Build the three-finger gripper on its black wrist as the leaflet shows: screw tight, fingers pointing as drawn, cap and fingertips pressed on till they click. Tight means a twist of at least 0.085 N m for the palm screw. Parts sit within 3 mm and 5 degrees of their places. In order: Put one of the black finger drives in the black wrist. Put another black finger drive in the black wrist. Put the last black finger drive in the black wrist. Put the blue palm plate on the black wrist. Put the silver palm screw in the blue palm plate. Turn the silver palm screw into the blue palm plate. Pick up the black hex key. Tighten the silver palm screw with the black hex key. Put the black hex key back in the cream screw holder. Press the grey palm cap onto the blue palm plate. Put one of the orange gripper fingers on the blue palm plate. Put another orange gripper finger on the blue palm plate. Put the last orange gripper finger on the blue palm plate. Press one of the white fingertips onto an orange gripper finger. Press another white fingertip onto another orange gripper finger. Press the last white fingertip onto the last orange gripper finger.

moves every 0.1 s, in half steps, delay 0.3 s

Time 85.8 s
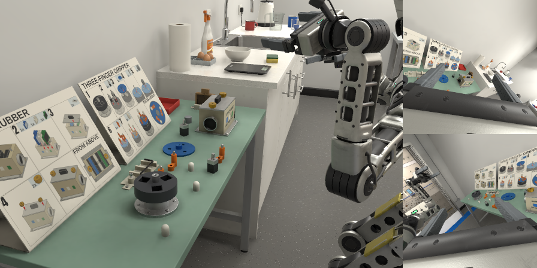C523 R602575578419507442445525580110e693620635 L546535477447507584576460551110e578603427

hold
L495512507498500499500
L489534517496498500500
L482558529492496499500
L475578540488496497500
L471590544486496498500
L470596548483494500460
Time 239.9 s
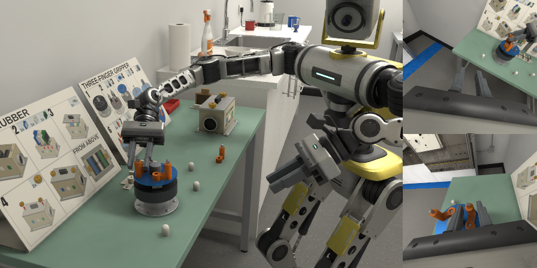C523 R460622471493556418400500509030e506584575 L535606425418558500500500600040e651575407

R501448530 L486520609500526500500
R504436545500504500500 L488520610500528500500
R508436566500512500500 L487518611502528501500e431528496
R515448586500520500500 L489518612502528501500
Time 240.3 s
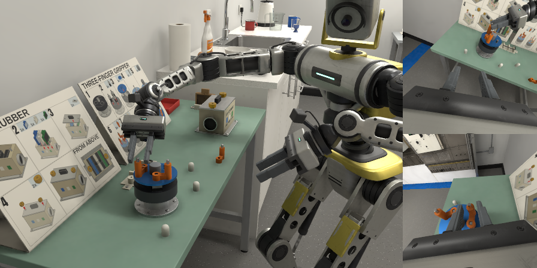C523 R461617474493556417400500509030e506582577 L532610447419558513516500599044e641580404

R518466600500526500500 L490518610500530500500
R523484604501530498500 L490518610500532500500
R524496607501532498500 L488518610500532500500
R526502607501532498500 L490518610500530500500e412530527
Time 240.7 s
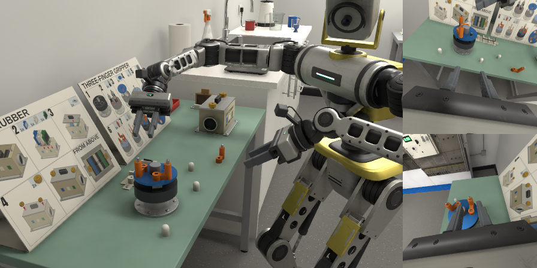C523 R463605489483556419402499520030e507572593 L530614470423557530536500593044e626586404

R525504609501532498500 L490520610500530500500e414526532
R525506609501532498500 L491520608499530502500e418528538
R524506607503530499500 L491520608502530501500e419526545
R523506604503528499500 L491522607502530501500e424522549
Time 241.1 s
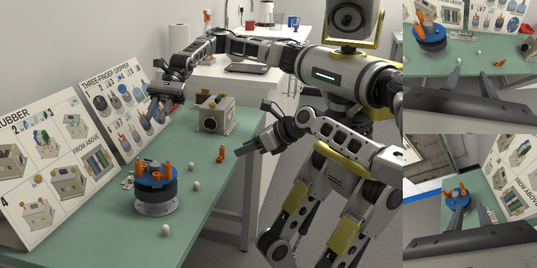C523 R468604512465556425409500542030e516566616 L528618494432557546556500583044e608594408

R519504592503522499500 L490524606500528500500e426520556
R516502573502516501500 L488526603500526500500e430518562
R511500554502512501500 L487530601500524500500e435518564
R508498538501508498500 L488534594500520500500e443518566
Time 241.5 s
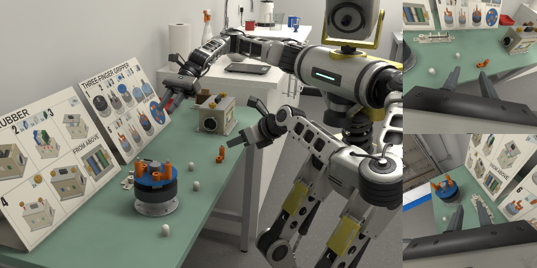C523 R473605532452557433419500559030e530569633 L526623514442557559571500570044e590599418

R504498521 L490534578500516500500e458516556
R501500509 L489532558502512501500e471512544
L491530537502508501500e484510530
L493526523500506500500e492510520
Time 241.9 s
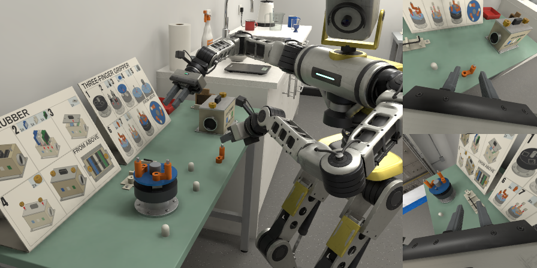C523 R476604545446557438425500566030e541573641 L523630538455557568583500555044e576603432

L495514511e495506511
L498506504e498502504
hold
R500500500
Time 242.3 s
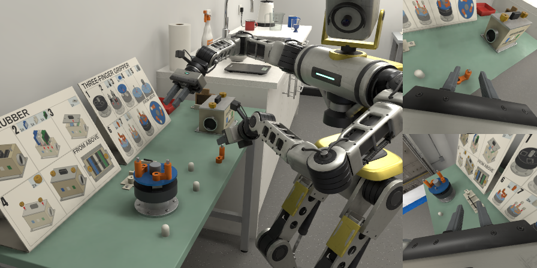C523 R476604545446557439425500566030e542573642 L521636546459557571587500550044e571606440

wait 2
L496512505
L491524511
L491534516
L491536516
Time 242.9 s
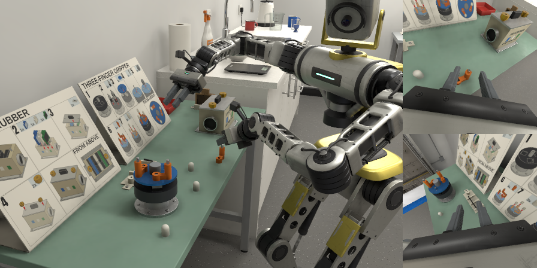C523 R476604545446557439425500566030e541573642 L521636546459557571587500550044e571606440

L492530514
L494524510
L494518509
L495514507
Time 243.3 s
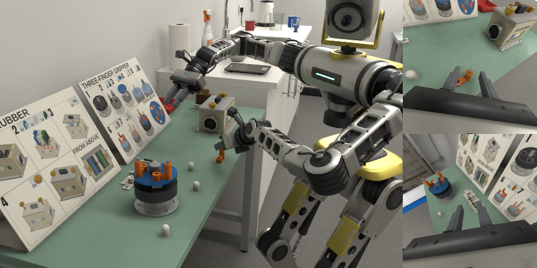C523 R476604545446557439425500566030e542573642 L520642549459557571587500550044e571609444

L498508504
hold
hold
L500500500500498500460
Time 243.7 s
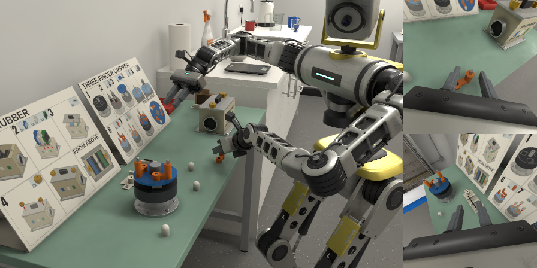C523 R476604545446557439425500566030e542573642 L518647551459557571587500550044e571611446

L500500500500498500460
L500500500500500500474
hold
hold
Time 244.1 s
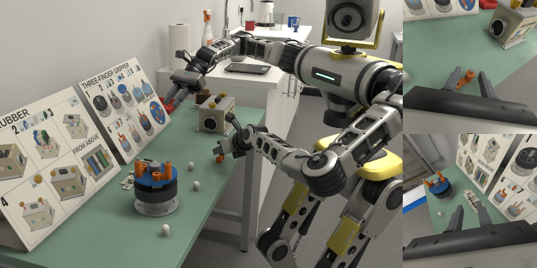C523 R476604545446557439425500566030e542573642 L518647551458557571586500550026e571612447

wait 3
L502488496
L504474491
L509462484
L512452475e501472470
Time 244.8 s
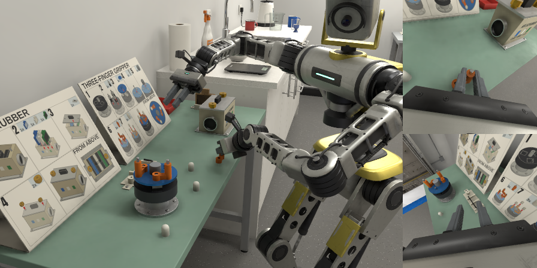C523 R476604545446557439425500566030e542573642 L518647551458557571586500550016e571612447

L505436461500492500500e504466463
L495426448500482500500e508468460
L475432438500474500500
L456442433500468500500
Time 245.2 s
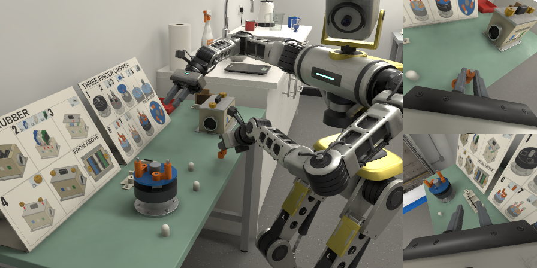C523 R476604545446557438425500566030e542573642 L520640548458557571586500551016e571608442

L445452434500466500500
L442458436500464500500
L441464437500464500500
L442470440500464500500e494486498
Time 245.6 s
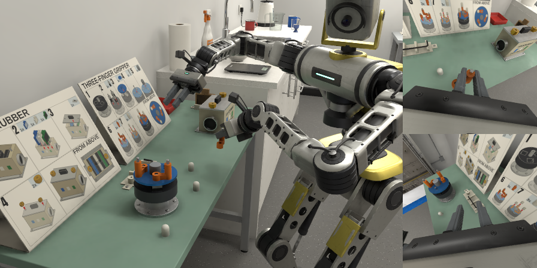C523 R476604545446557439425500566030e542573642 L515625535446557563576500565016e573603435

L443474443500464500500e493486501
L443474443499464502500e491488505
L442476440499464502500
L440478439500464500500
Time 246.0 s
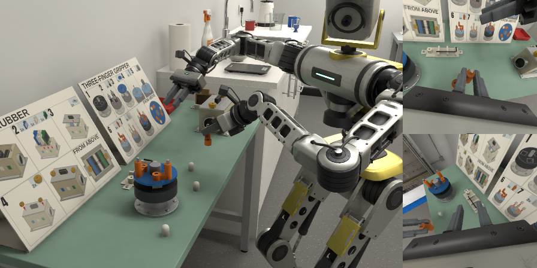C523 R476604545446557439425500566030e542573642 L503617522432557547557500582016e573600434

L440480439500464500500
L439482437500464500500
L436488433500464500500
L435494433500466500500
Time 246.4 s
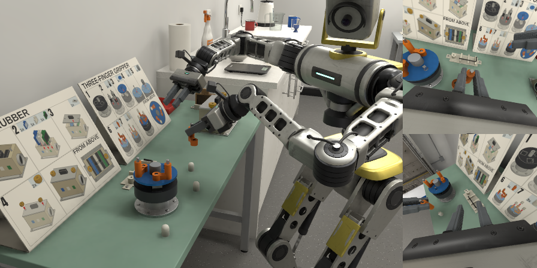C523 R476604545446557439425500566030e542573642 L490612509422557527533500594016e571598435

L445504443500472500500
L457516457500480500500
L473524472497486501500
L486526486497490501500
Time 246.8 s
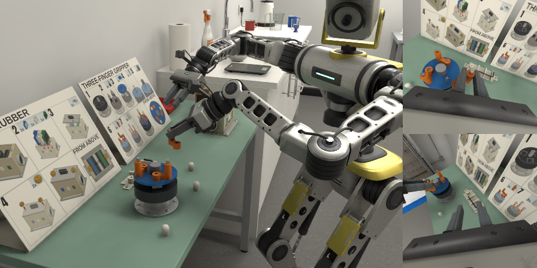C523 R476604545446557439425500566030e542573642 L477609495418557506507500600016e568596439

L495518496
L499508497
hold
hold
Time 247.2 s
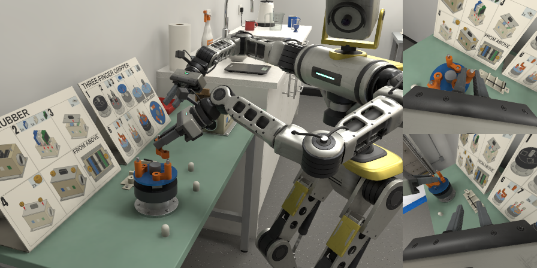C523 R476604545446557439425500566030e542573642 L470614489418557496495500600016e566597441

hold
L502508501502498501500
L502514501e500502500
L502516501500498500500
L500510500
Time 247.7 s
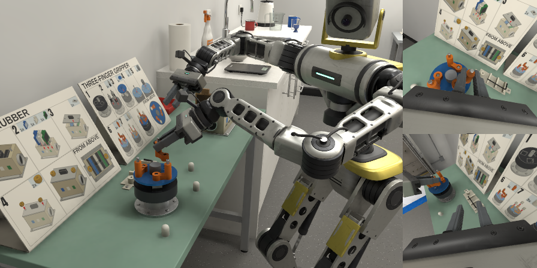C523 R476604545446557439425500566030e542573642 L470615488418557496495501600016e566597442

L500512500
L500512500
L500514500
L500514500
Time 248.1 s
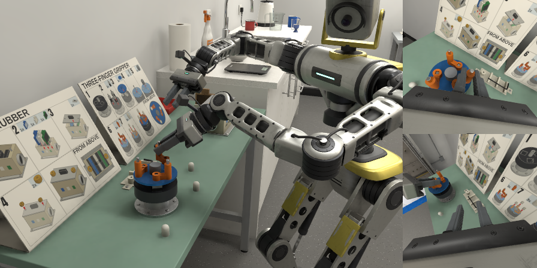C523 R476604545446557439425500566030e542573642 L470618488418556495494500600016e567598442

L500514500
L500514500
hold
hold
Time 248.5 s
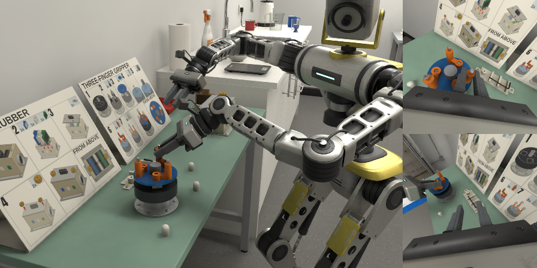C523 R476604545446557439425500566030e542573642 L470620488418557495494500600016e567600442

hold
L500502500
L500500500500500500514
hold
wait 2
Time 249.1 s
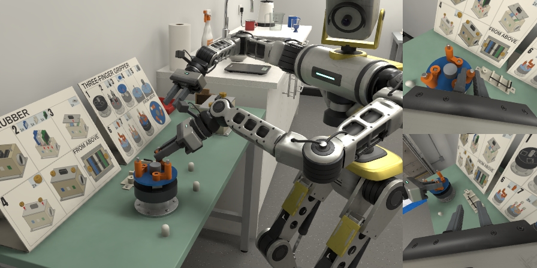C523 R476604545446557439425500566030e542573642 L470622488418556495494500600016e567600442

L500496500
L506484500
L517470500
L525452502
L531438498500500500515
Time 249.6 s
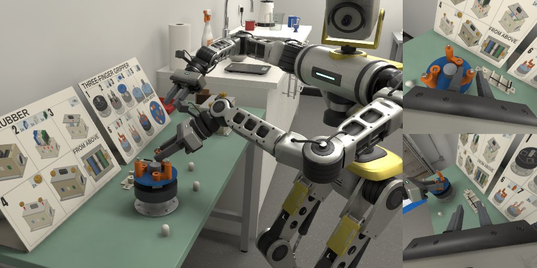C523 R476604545446557439425500566030e542573642 L470622488418556495494500600030e567600442

L534426486
L532422468500502500500
L532450442
L530486420500502500500
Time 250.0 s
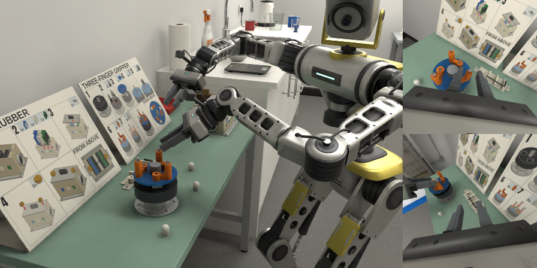C523 R476604545446557438425500566030e542573642 L474614489417556495494500600030e568597439

L523522410502504501500
L516544412e568516443
L511560418500502500500
L507568423500502500500
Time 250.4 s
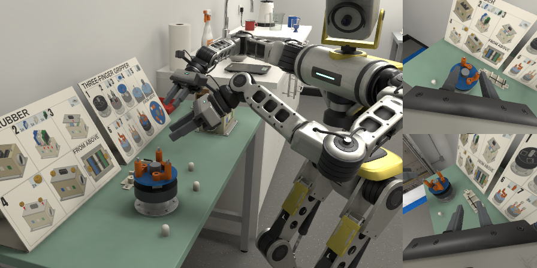C523 R476604545446557438425500566030e542573642 L482602477417556496495500600045e574593429

L503576430500504500500
L500580435
L495584448499502502500
L491584459499502502500
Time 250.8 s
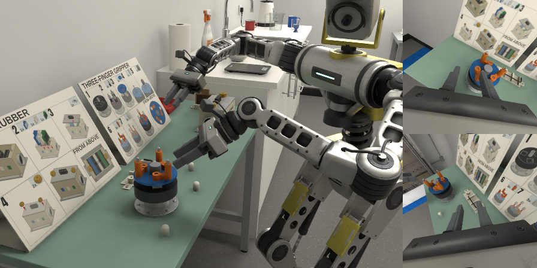C523 R476604545446557438425500566030e542573642 L485613459417556498497499600045e588597419

L489576474
L489562485e501516507
L491546494
L493532495
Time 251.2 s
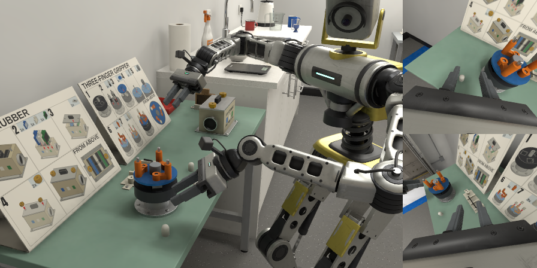C523 R476604545446557439425500566030e542573642 L484631448417555500499500600045e595604417

L497520497
hold
L500500500500502500500
hold
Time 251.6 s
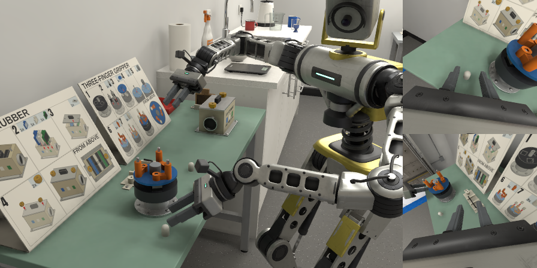C523 R476604545446557439425500566030e542573642 L482641445417555500500500600045e595607419

hold
hold
L491514501
L485528500
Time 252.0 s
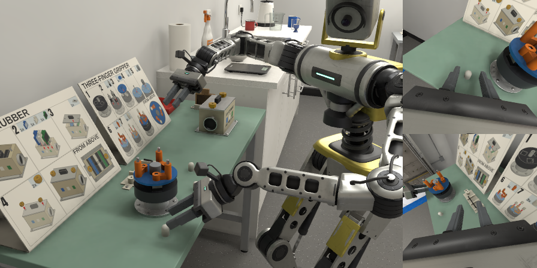C523 R476604545446557439425500566030e542573642 L482642445417555500500500600045e595607419

L482534501
L485530500500498500500
L487524499
L492518499
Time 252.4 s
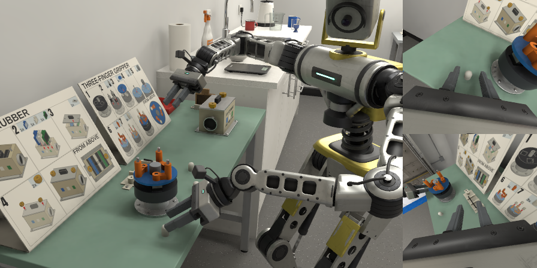C523 R476604545446557439425500566030e542573642 L480644445417555500500500600045e593608421

L496510500
hold
hold
L500500500500500500460
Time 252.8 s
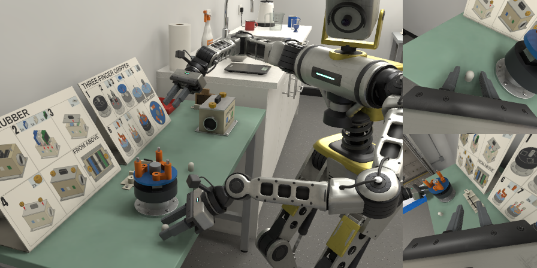C523 R476604545446557439425500566030e542573642 L477650445417555500500500600045e591610423

L500500500500500500460
L500500500500500500473
hold
hold
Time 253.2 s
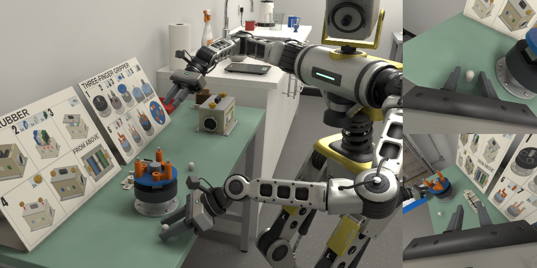C523 R476604545446557439425500566030e542573642 L477651445417555500500500600027e591611424

hold
L504488500
L511474500
L520462499
L525450502
L525432508e515470474
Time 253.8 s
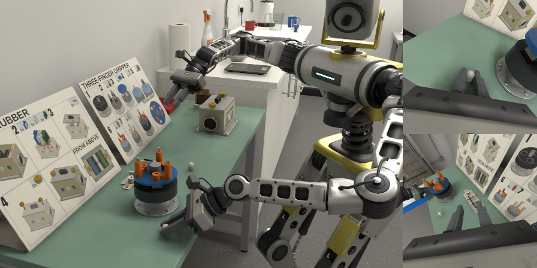C523 R476604545446557439425500566030e542573642 L477651445417555500500500600018e591611423

L518414518e503462477
L509408532e487464488
L499408540e475468498
L491410548e463468507
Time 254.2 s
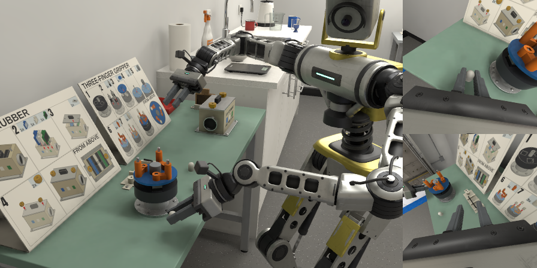C523 R476604545446557438425500566030e542573642 L482639446416555500499500600018e595607419

L487412553
L482420560
L480432561
L480458555
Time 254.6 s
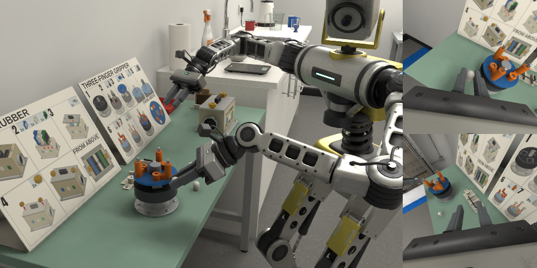C523 R476605545446557439425500566030e542573642 L483620454416555500500500600018e590599418

L484484545
L489508528
L494520515
L498518506
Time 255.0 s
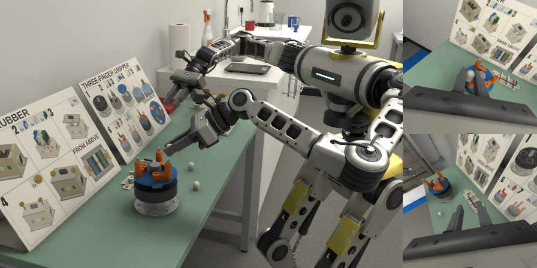C523 R476604545446557439425500566030e541573642 L479606465417555500500500600018e580594423

hold
L500502500
hold
hold
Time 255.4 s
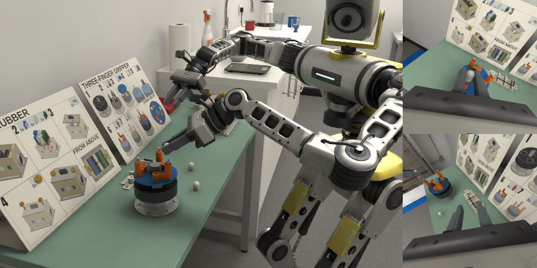C523 R476604545446557439425500566030e541573642 L477608470417555500499500600018e577596426

hold
L500508500
L500518500
L501518498
L501512498
L502510501
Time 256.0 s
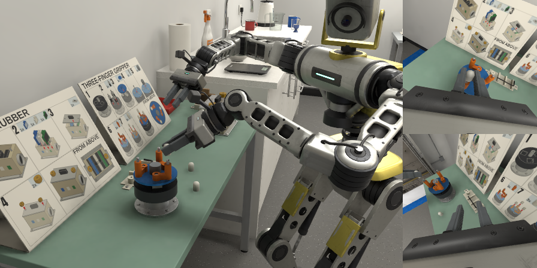C523 R476604545446557439425500566030e542573642 L477609470417555500500500600018e578596426

L502512501
L500512500
L500512500
L499512502
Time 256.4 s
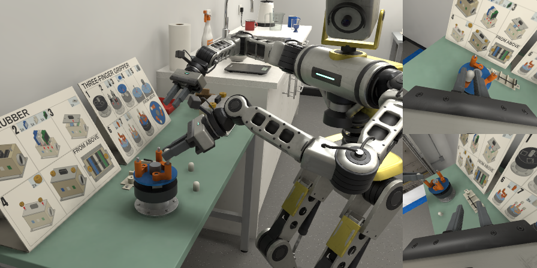C523 R476604545446557439425500566030e542573642 L478612470417555500500500600018e578598426

L500510500
L500506500
hold
hold
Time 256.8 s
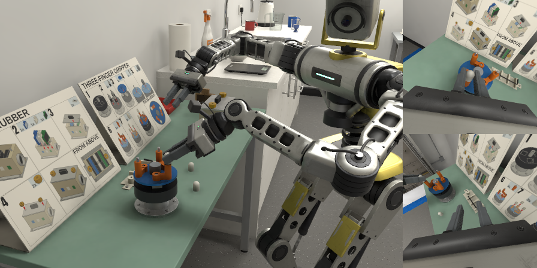C523 R476604545446557439425500566030e542573642 L478615470417555500500500600018e579599427

L500512500500500496500
L500522500
L501530498500500494500
L501538498501500492500
hold
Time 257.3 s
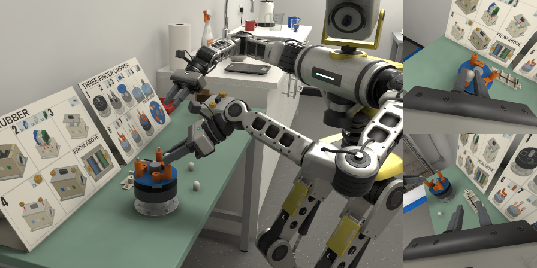C523 R476604545446557439425500566030e542573642 L478615470416555500500500600018e579599427

hold
L500522500500500494500e498496499
L500510500500500496500
L500500500501500498500
L500494500
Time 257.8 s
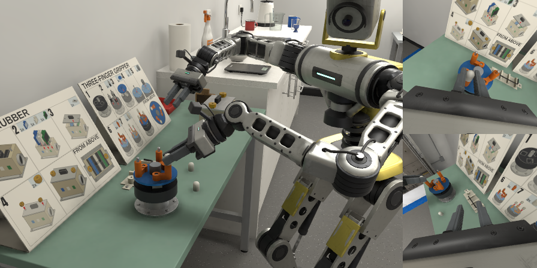C523 R476604545446557438425500566030e542573642 L478615470416554500500500600018e579600427

hold
L498494499
hold
L500498500
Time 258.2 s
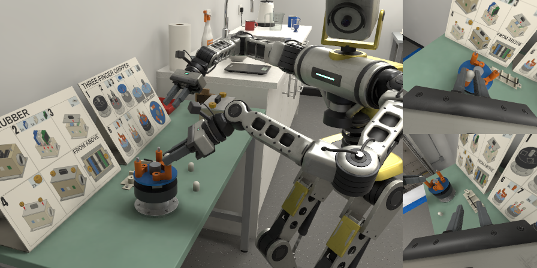C523 R476605545446557439425500566030e542573642 L478615470417555500500500600018e579599426

hold
hold
L500508500
L500514500
L500512500
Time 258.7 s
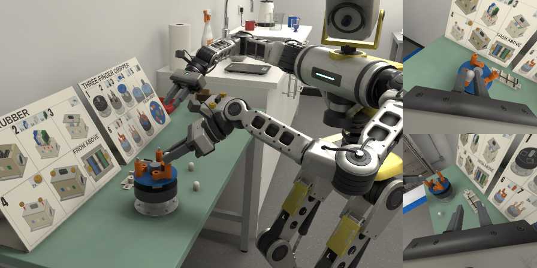C523 R476604545446557439425500566030e542573642 L477614470417555500500500600018e579598426

hold
hold
L500504500
L500502500500500500513
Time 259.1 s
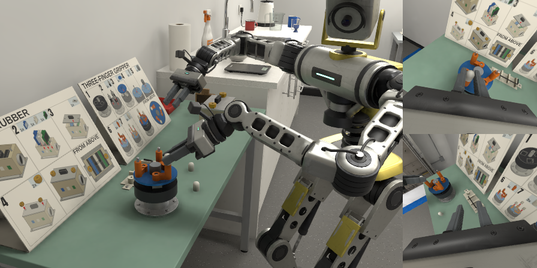C523 R476604545446557439425500566030e542573642 L477615470416555500500500600018e579599426

L500500500
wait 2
L500496500
L509484499
L519468501
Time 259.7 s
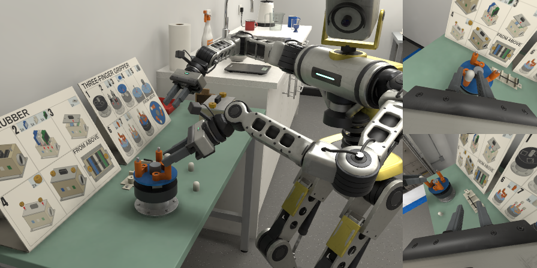C523 R476604545446557439425500566030e542573642 L477615470416555500500500600031e579599426

L536456508500504500500
L549458518500510500514
L559498537501520498500
L560542554499528497500
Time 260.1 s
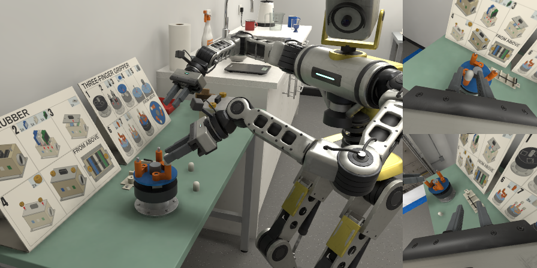C523 R476604545446557439425500566030e542573642 L479612470416555500500500600031e580598425

L554574563499534497500e536530486
L548586563500536500500e536532491
L539592559500536500500
L529592555501536498500
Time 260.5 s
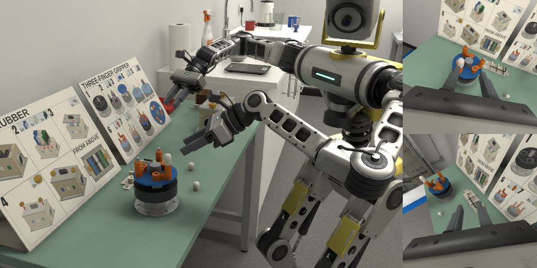C523 R476604545446557438425500566030e542573642 L491611478417555511513500599045e585598421

L516582545501530498500
L507568535500522500500
L501550524500514500500
L496536516498508499500
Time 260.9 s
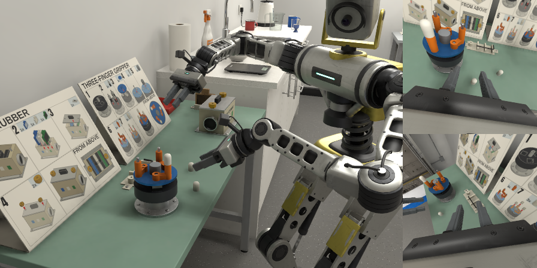C523 R476604545446557438425500566030e542573642 L500630490423556532539500592045e591605420

L495520507
L498508504500502500500
hold
hold
